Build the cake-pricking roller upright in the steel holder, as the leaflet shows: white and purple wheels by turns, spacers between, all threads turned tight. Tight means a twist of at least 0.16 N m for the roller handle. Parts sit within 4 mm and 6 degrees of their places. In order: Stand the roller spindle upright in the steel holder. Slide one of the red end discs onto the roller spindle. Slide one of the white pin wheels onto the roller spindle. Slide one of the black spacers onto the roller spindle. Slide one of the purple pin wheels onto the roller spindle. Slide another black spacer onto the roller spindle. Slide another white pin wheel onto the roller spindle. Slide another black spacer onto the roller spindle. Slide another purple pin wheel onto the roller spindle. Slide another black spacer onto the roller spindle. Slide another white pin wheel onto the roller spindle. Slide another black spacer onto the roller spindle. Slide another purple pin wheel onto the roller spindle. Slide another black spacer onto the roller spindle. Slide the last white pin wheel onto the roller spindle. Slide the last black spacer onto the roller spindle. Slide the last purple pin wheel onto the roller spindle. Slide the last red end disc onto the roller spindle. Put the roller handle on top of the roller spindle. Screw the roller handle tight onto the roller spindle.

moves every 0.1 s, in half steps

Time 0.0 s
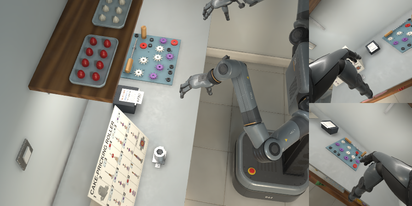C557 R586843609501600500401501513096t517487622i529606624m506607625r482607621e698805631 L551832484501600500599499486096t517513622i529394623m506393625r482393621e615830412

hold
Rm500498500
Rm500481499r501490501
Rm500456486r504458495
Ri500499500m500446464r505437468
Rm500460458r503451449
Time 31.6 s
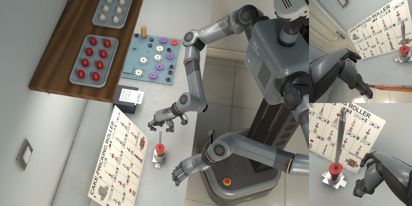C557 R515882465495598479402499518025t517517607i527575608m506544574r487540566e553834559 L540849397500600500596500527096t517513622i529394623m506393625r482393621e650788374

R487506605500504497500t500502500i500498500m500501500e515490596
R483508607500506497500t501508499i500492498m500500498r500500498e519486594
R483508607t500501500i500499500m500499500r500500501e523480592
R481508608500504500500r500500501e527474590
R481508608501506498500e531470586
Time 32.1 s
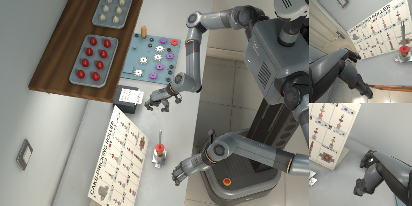C557 R510884495495598478403500523023t517519607i526573608m506543574r487540567e559829585 L540849397500600500596500527096t517513622i529394623m506393625r482393621e649788374

R481508608501506498500i500502501e533464580
R483508607501506498500e535458576
R483508607e539456571
R483510607498504499500e540450567
R483510607498506499500
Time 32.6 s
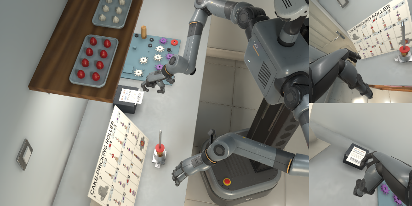C557 R505887524496597478404502527024t517518607i526574609m506543574r487540567e569818605 L540849397500600500596500527096t517513622i529394623m506393625r482393621e649788374

R481506608500506497500
R483508607
R481508608500504500500
R481508608500506500500e530444530
R481508608501506498500e525444524
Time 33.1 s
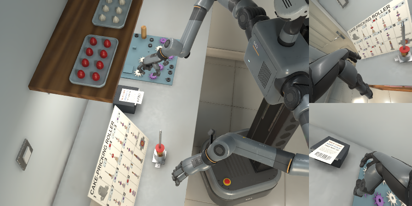C557 R500889553496597478405503532024t517518607i526574609m506543574r487540567e579803617 L540849397500600500596500527096t517513622i529394623m506393625r482393621e649788374

R481508608500506497500e526452519
R481508606e524458515
R480508607500504500500e517464510
R481508608500506500500e514472508
R483514600498506499500e508486506
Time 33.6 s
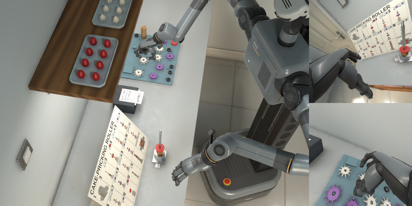C557 R495891583496597478407505536024t517518607i526574609m506543574r487540567e584792620 L540849397499600500596500527096t517513622i529394623m506393625r482393621e649788374

R486532582e502508501
R490546557500504500500
R494548528
R500538507
R503520500
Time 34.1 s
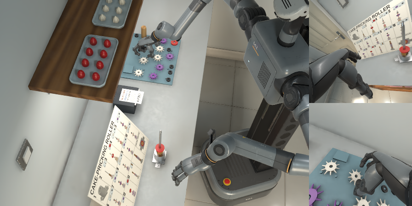C557 R493902593496597477408506538024t517518607i526574609m506543574r487540567e585798620 L540849397500600500596500527096t517513622i529394623m506393625r482393621e650789374

R501504498
hold
hold
R497516500500498500500
R496532499
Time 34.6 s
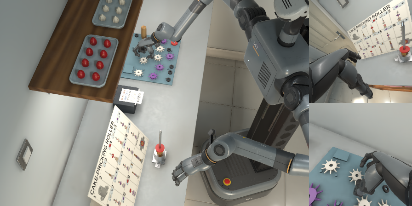C557 R493904593496597477407505537024t517518607i526574609m506543574r487540567e584800620 L540849397500600500596500527096t517513622i529394623m506393625r482393621e650789374

R497534500
R499528502t500502500i500497500
R500516500t500505500i499495500
R500508500i499495500
Ri499495500
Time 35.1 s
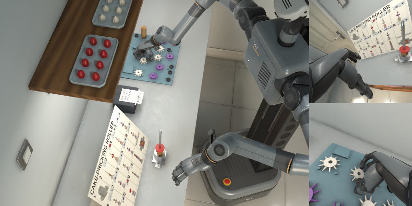C557 R492909593496597477407505537018t517522607i526570609m506543574r487540567e584806619 L540849397500600500596500527096t517513622i529394623m506393625r482393621e650789374

Rt500502500i499495500
Rt500497500i499495500
Ri499495500
Rt500499500i500499500
R503502500t500503500i500499499m500500499r500500499
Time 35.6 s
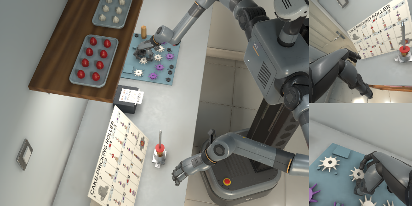C557 R492909593496597477407505537017t517521607i526564609m506543574r487540567e584806619 L540849397500600500596500527096t517513622i529394623m506393625r482393621e649789374

Rt501505500i500498499m500500497r500500497
hold
R500500500i500496499m500500497r500500497
R500492500t500502499m500500497r500500497
R500480500m500500497r500500497
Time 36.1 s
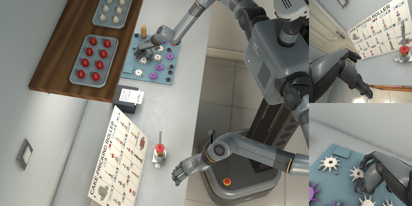C557 R493908593496597477407505537014t517524608i526565609m506543570r487540562e584805619 L540849397500600500596500527096t517513622i529394623m506393625r482393621e650789374

R501458498
R502438491m500500497r500501497
R506434462500496500500
R511438428501494498500
R514446408501492498500m500501498r500501499
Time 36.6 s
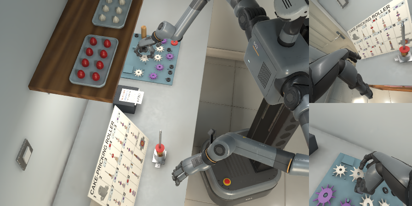C557 R494893582497597478406505535014t517524608i526565609m506544566r487541559e584794620 L540849397500600500596500527096t517513622i529394623m506393625r482393621e649789374

R516456405500492500500
R516458402500492500500e485490494
R516458402500492500500
R516456402498492499500
R516458402498492499500
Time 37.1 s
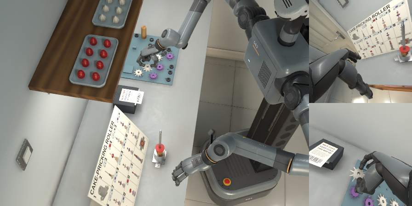C557 R499881556499597477404505528015t517524608i526565609m506544565r487542558e581792619 L540849397500600500596500527096t517513622i529394623m506393625r482393621e649788374

R516458402500492500500
R516458402500492500500
R516458402500492500500
R516458402500492500500
R516458402498492499500e457528468
